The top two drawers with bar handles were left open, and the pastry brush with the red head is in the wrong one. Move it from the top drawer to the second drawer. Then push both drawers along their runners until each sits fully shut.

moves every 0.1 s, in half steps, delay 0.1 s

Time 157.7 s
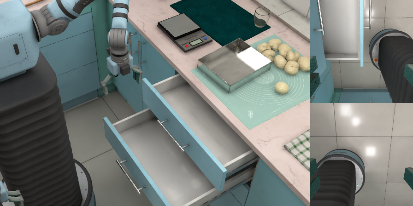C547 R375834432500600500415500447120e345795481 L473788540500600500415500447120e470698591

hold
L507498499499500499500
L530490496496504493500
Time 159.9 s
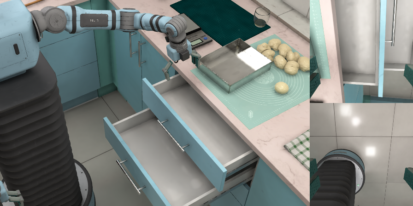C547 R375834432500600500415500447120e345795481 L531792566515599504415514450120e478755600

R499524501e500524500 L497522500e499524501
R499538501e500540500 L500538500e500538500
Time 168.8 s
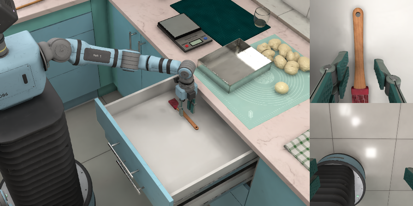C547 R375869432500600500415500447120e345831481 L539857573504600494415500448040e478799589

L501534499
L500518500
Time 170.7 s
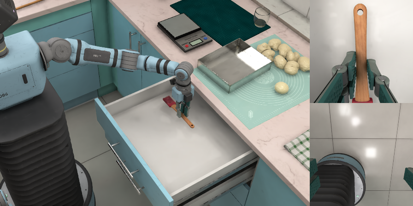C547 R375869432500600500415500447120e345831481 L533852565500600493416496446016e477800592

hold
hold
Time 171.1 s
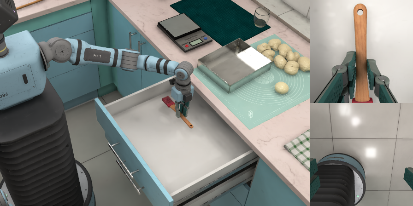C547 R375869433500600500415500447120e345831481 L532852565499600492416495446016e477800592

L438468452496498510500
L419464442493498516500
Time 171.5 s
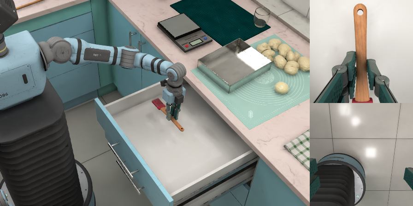C547 R375869432500600500415500447120e345831481 L520845555494599490417489445016e476800596

L404462438490498518500
L405464439490498518500
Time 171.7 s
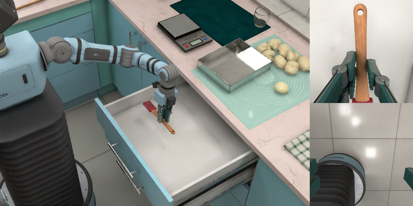C547 R375869432500600500415500447120e345831481 L510841548490599487418484445016e476799598

L404464441490496518500
L402464442490496516500
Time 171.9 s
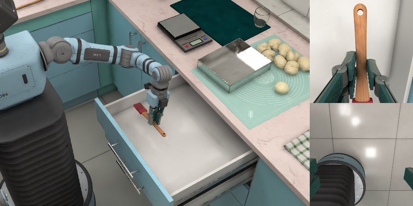C547 R375869432500600500415500447120e345831481 L501838542485598484420479444016e476800598

L398466444489496517500
L397470445487498516500
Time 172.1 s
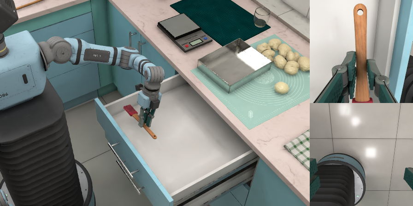C547 R375869432500600500415500447120e345831481 L491834536481596481422474443016e476801596

L397476445487498516500
L400486448487498516500
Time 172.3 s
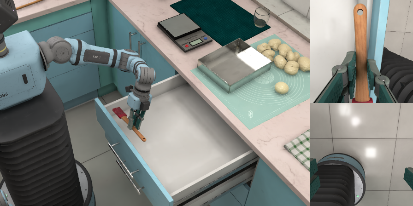C547 R375869432500600500415500447120e345831481 L480831530478595477424468444016e475803595

L409516452490500513500
L425548459492504508500
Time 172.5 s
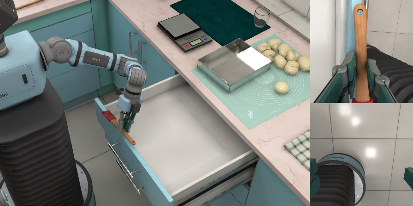C547 R375869432500600500415500447120e345831481 L470831525474593473426463445016e474807591

L453558473
L477550486499504501500
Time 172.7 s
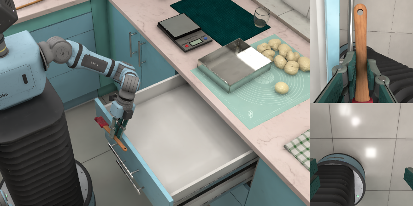C547 R375869432500600500415500447120e345831481 L463837521471591471426460447016e471814588

L492528494
L497508500
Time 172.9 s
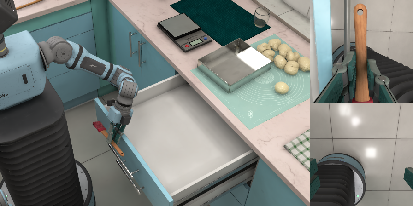C547 R375869432500600500415500447120e345831481 L462841520470591471425459448016e467819586

hold
hold
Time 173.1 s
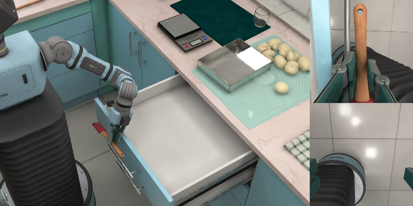C547 R375869432500600500415500447120e345831481 L462842520471591471425460448016e467820586

L508500506
L521500513501502499500
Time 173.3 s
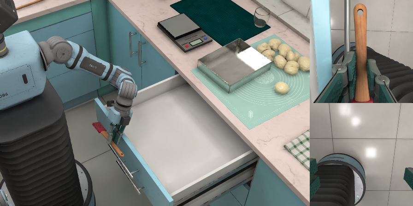C547 R375869432500600500415500447120e345831481 L462841520471591471425460448016e467820586

L542502525504502496500
L564502538507500493500
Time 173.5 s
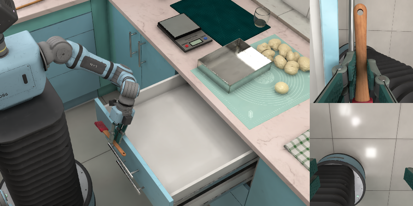C547 R375869432500600500415500447120e345831481 L465842521471591472424460448016e468818588

L586502552508498492500
L596504559508500492500
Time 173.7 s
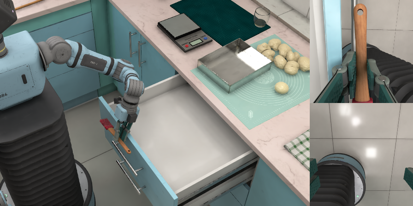C547 R374870432500600500415500447120e345831481 L471842525473593474423463448016e470815591

L601504561508500489500
L598504561508498489500
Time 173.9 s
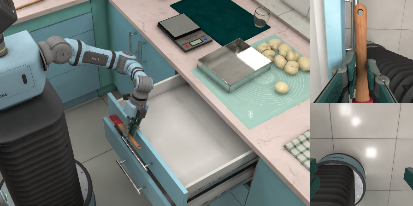C547 R375869432500600500415500447120e345831481 L480842531475594476422466448016e472808597

L596504559508498489500
L595504558507498490500
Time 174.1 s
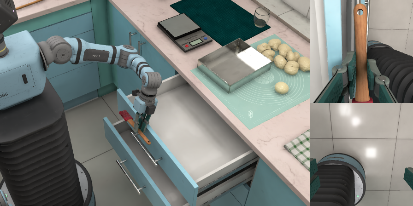C547 R375869432500600500415500447120e345831481 L490842537478595478421470446016e474802600

L595504558506496489500
L595504558504496487500
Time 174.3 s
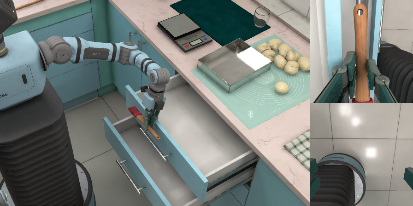C547 R375869432500600500415500447120e345831481 L500842543481596480421473446016e475799601

L588504554504498487500
L572504544504498490500
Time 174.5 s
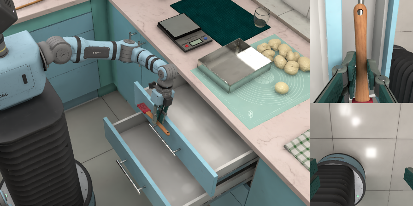C547 R375869432500600500415500447120e345831481 L509843549485597481420476445016e475796602

L542502525504498493500
L518502510
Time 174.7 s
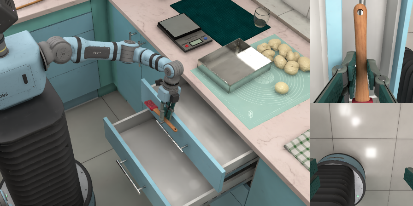C547 R375869432500600500415500447120e345831481 L516843553487597482420479444016e476796601

hold
hold
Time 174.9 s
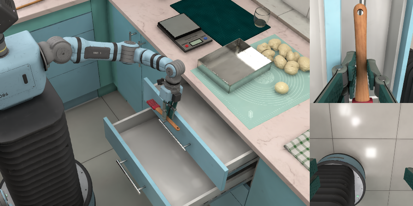C547 R375869433500600500415500447120e345831481 L517843554488598482420480443016e476796600

hold
hold
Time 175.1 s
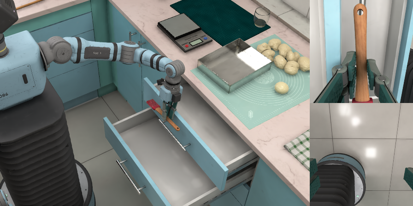C547 R375869432500600500415500447120e345831481 L517843554489598483420481443016e476797600

hold
L497498497
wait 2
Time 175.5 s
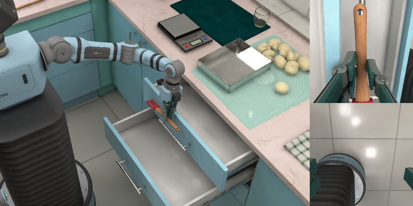C547 R375869432500600500415500447120e345831481 L517843554489598483420481443016e476797600

hold
L476510479501502499500
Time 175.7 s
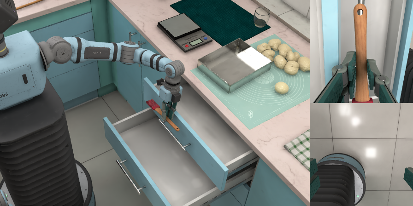C547 R375869432500600500415500447120e345831481 L517843553489598483420481443016e476797600

L453524459506504497500
L438546446507506496500
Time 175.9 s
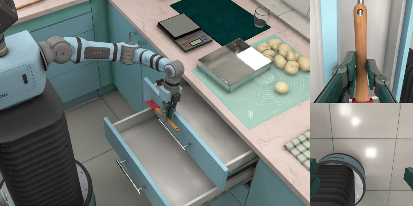C547 R375869433500600500415500447120e345831481 L515844552489598483420481444016e476797600

L438566449506504494500
L450588462504504493500
